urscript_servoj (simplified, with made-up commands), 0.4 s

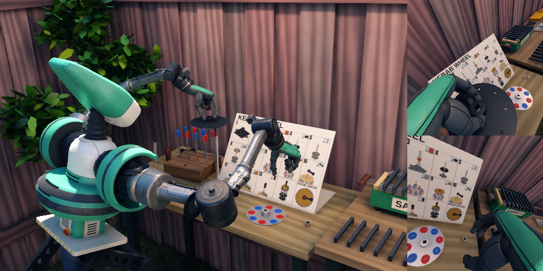R joints 105 84 -73 107 -100 73 -139, 541 -393 241, 4 16 -99, 97 -25 0, 41, tips 15 19 124, 23 75 126, 6 75 125, -10 40 66, -22 40 59. L joints 123 32 -80 92 95 -69 55, 547 -34 350, -12 -37 -92, -95 31 0, 24, tips 15 -27 124, 23 -66 126, 5 -65 125, -10 -43 56, -22 -42 51. Torso joints 168. Base. Camera -529 -1230 888, 61 70 -36, 74 -67 -5
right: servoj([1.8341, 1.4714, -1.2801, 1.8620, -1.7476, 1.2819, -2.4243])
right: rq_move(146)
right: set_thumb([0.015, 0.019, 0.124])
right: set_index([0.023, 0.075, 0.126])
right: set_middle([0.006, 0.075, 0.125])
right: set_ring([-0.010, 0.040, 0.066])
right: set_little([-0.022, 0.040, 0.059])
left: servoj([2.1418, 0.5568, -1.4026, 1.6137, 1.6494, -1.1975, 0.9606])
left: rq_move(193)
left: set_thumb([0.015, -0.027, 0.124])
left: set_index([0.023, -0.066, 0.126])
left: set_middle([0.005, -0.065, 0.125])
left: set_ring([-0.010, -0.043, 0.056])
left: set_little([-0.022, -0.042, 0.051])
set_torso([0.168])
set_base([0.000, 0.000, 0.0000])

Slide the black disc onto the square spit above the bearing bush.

right: servoj([1.8339, 1.4733, -1.2802, 1.8632, -1.7461, 1.2808, -2.4247])
right: set_thumb([0.016, 0.019, 0.124])
right: set_middle([0.006, 0.074, 0.125])
right: set_ring([-0.010, 0.040, 0.065])
left: servoj([2.1232, 0.4848, -1.4089, 1.5647, 1.6181, -1.1706, 0.9660])
left: rq_move(232)
left: set_thumb([0.018, -0.052, 0.115])
left: set_index([0.021, -0.052, 0.122])
left: set_middle([0.006, -0.054, 0.120])
left: set_little([-0.021, -0.041, 0.051])
set_base([0.000, 0.000, 0.0003])
